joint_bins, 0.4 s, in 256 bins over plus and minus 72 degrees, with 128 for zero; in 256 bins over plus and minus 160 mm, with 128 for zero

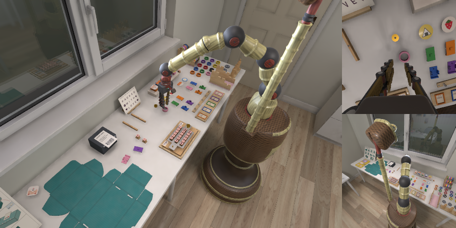R joints -43 25 30 77 1 49 41, 492 442 87, -2 -1 -100, 4 -100 1, 32. Torso joints 123. Base. Camera -306 1141 1085, 50 -48 -72, -64 -77 7

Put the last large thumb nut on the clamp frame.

134 144 122 111 128 134 76 62 128 128 128 128
